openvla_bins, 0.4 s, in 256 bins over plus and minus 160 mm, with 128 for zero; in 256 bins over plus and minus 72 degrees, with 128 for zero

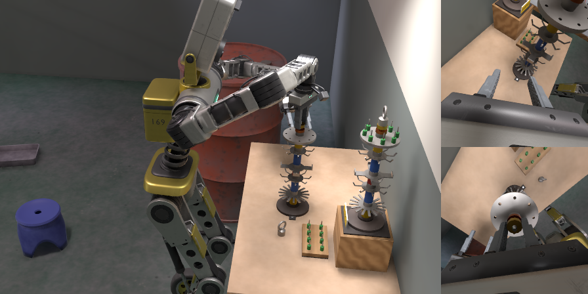R 269 -80 1793, -1 85 52, -62 40 -67, 29. L 297 -70 1979, 19 95 -25, -97 13 -23, 56. Base. Camera 1205, 1 -86 -52

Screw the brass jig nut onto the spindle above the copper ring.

128 128 128 127 195 168 0 128 128 128 128 128 128 131 128 128 128
